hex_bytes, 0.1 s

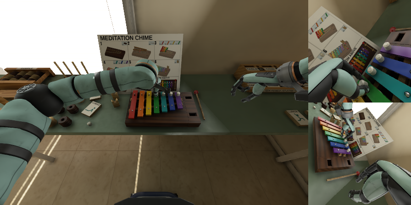R 302 281 263, 0 100 0, -57 0 82, 13, tips 13 21 105, 13 57 106, 5 37 62. L 12 376 374, 3 100 1, -26 2 -96, 5, tips 13 -26 105, 13 -51 106, 6 -37 56. Base. Head 0 34. Camera 1233, 0 77 64, 100 0 0

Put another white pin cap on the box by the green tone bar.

800800800800800800D4D800800800800800800800800800800800800800800800E857FF8138028017EF802800800800800800800800800
